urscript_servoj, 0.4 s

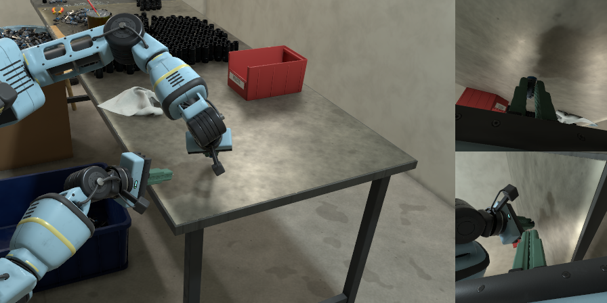R joints 100 -2 -76 91 26 -39 -56, 530 264 80, 44 85 -29, -8 -28 -96, 0. L joints -28 141 42 84 85 -95 -31, 572 468 37, -14 67 -73, -93 -34 -13, 13. Torso joints 243. Camera 912 -612 735, -22 82 -52, 95 30 7
servoj([1.7496, -0.0346, -1.3179, 1.5887, 0.4467, -0.6730, -0.9706]) # right
rq_move(255) # right
servoj([-0.4816, 2.4525, 0.7385, 1.4709, 1.4769, -1.6513, -0.5336]) # left
rq_move(225) # left
set_torso([0.243])

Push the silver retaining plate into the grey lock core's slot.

servoj([1.7497, -0.0357, -1.3189, 1.5879, 0.4444, -0.6736, -0.9711]) # right
servoj([-0.3887, 2.2744, 0.7608, 1.6734, 1.3193, -1.5333, -0.1381]) # left
rq_move(255) # left
